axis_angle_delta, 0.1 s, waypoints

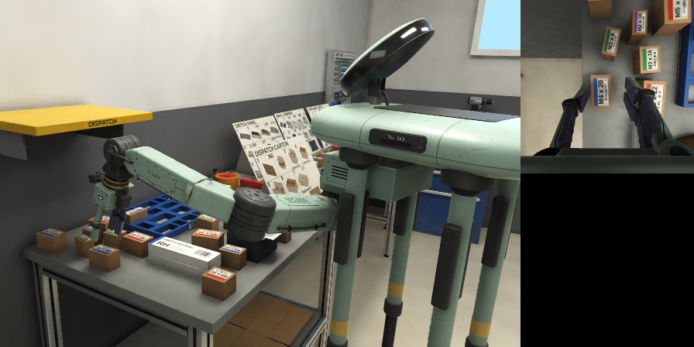R 620 511 100, 33 10 -94, 31 -95 1, 57. Base. Camera -405 926 553, 70 -67 -26, -68 -73 4

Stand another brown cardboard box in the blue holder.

position: -1.0 1.0 0.0; rotation: 0.31 -0.15 0.94 1.5
base: 0.0 0.1 0.0
